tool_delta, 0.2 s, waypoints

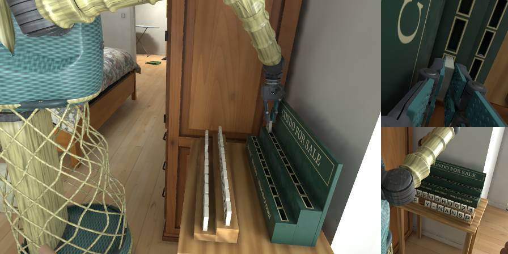R 369 397 1055, 11 99 0, -99 11 6, 12. Base. Camera 581, 2 40 92, 100 -6 0

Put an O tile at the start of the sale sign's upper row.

R500498504501500500508 B500500500
